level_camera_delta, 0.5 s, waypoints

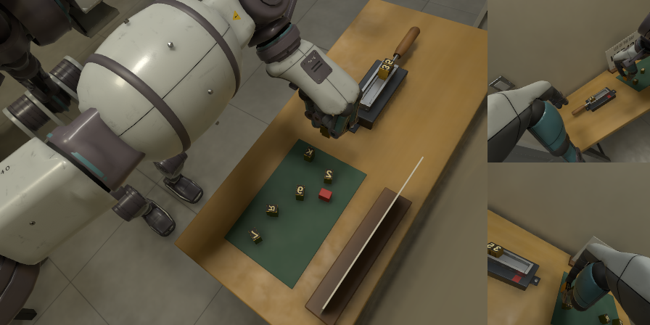R 59 494 323, 1 100 -1, 72 -2 -69, 4, tips 21 41 153, 24 75 154, 9 54 82. L 119 328 640, 0 100 0, -77 0 63, 119, tips 21 14 152, 30 -128 154, 6 -130 154. Camera 582, -16 87 46, 98 18 0

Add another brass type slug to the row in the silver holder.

R597489602500501498496t501513496i502487496m500501496 L500501501500500500500t500500500i500499500
